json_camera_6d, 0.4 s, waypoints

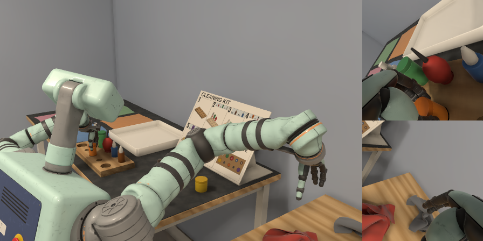R 307 164 863, 0 95 31, 70 -22 68, 81, tips 13 -10 103, 18 89 104, 3 90 105. L -377 112 1542, -1 95 32, -11 31 -94, 24, tips 13 -19 104, 18 -55 105, 3 -57 105. Base. Camera 1461, 0 -95 -32
{"right": {"position": [0.307, 0.164, 0.863], "rotation": [-0.718, -0.220, 0.661, 0.696, -0.223, 0.682], "gripper": 0.081, "thumb": [0.013, -0.010, 0.103], "index": [0.018, 0.089, 0.104], "middle": [0.003, 0.090, 0.105]}, "left": {"position": [-0.377, 0.112, 1.542], "rotation": [0.994, 0.042, -0.103, -0.111, 0.313, -0.943], "gripper": 0.024, "thumb": [0.013, -0.019, 0.104], "index": [0.018, -0.055, 0.105], "middle": [0.003, -0.057, 0.105]}, "base": [0.000, 0.000, 0.000]}

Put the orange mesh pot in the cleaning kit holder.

{"right": {"position": [0.307, 0.164, 0.863], "rotation": [-0.718, -0.221, 0.660, 0.696, -0.224, 0.682], "gripper": 0.081, "thumb": [0.013, -0.010, 0.103], "index": [0.018, 0.089, 0.104], "middle": [0.003, 0.090, 0.105]}, "left": {"position": [-0.377, 0.119, 1.544], "rotation": [0.994, 0.042, -0.103, -0.111, 0.313, -0.943], "gripper": 0.010, "thumb": [0.014, -0.036, 0.100], "index": [0.017, -0.045, 0.102], "middle": [0.004, -0.051, 0.103]}, "base": [0.000, 0.000, 0.000]}
